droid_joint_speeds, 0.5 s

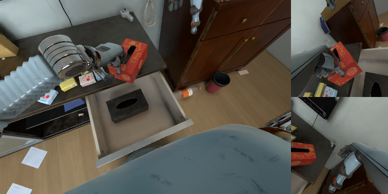R joints 9 90 31 136 68 -72 51, 522 -292 856, 0 0 -100, 100 0 0, 108, tips 16 23 126, 25 155 127, 7 155 127, -11 156 122, -28 156 103. L joints 66 45 -48 125 42 -72 38, 530 -50 701, -5 5 -100, -71 70 7, 3, tips 17 -69 126, 16 -109 128, 7 -69 78, -10 -65 58, -22 -62 51. Torso joints 160. Camera 201 -24 1088, 39 -16 -91, -39 -92 0

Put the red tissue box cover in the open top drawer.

[0.00, 0.00, 0.00, 0.00, 0.00, 0.00, 0.00, 0.00, 0.000, 0.000, 0.000, 0.000, 0.000, 0.000, 0.000, 0.000, 0.000, 0.000, 0.000, 0.000, 0.000, 0.000, 0.000, -0.28, 0.34, -0.04, 0.45, 0.29, 0.36, -0.51, 1.00, 0.000, 0.000, 0.000, 0.000, 0.000, 0.000, 0.000, 0.000, 0.000, 0.000, 0.000, 0.000, 0.000, 0.000, 0.000, 0.000]
